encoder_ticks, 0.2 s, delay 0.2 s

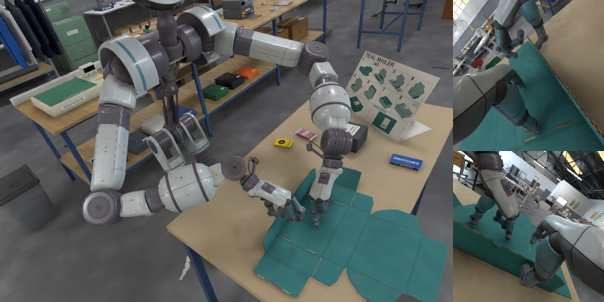R joints 46 45 -54 118 2 -63 63, 668 -132 866, 32 4 -95, 94 7 32, 39, tips 22 16 140, 23 96 141, 8 54 93. L joints 87 32 -94 85 90 -41 -39, 723 3 819, 11 4 -99, -13 99 2, 72, tips 20 3 154, 18 -124 154, 9 -56 79. Torso joints 515. Base. Camera 1049 -661 1673, -61 52 -60, 73 67 -17
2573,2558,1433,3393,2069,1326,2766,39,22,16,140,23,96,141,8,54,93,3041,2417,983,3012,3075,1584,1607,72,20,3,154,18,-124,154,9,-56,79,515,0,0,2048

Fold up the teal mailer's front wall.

2698,2514,1419,3274,2327,1248,2639,28,16,19,147,22,100,149,8,54,93,3035,2407,974,2992,3073,1577,1601,57,22,-4,155,21,-114,157,9,-56,78,515,0,0,2048
